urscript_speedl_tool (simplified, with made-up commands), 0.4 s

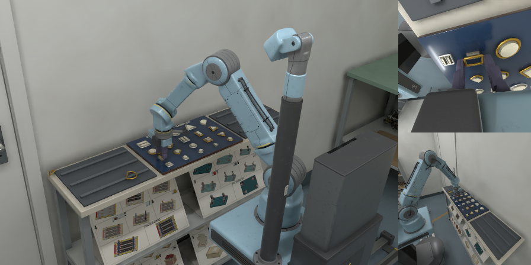R -106 968 1459, 0 100 0, -62 0 78, 33. Base. Camera 1847, 2 51 86, 100 -3 0

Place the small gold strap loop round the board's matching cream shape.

speedl(in_tool([-0.001, 0.000, 0.012, 0.00, 0.00, -0.02]), a=5)
rq_move(174)
set_base([0.000, 0.000, 0.000])
